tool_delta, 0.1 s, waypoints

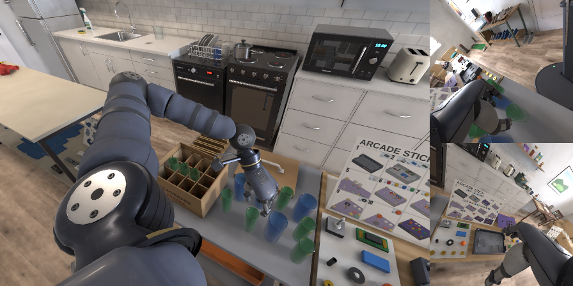R 452 206 -26, 0 100 0, 81 0 58, 96, tips 15 -12 123, 21 106 124, 4 106 125, -13 107 122, -28 104 102. L 124 515 285, 0 100 -1, -60 0 80, 28, tips 15 -17 124, 15 -76 125, 6 -44 74, -10 -40 66, -21 -39 60. Base. Head 54 42. Camera 1476, 0 67 74, 100 0 0

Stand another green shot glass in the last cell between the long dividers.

R500500499 L501501505499499498501t499499500i500500500m500500500r500500500l500500500 B500500500 E495500
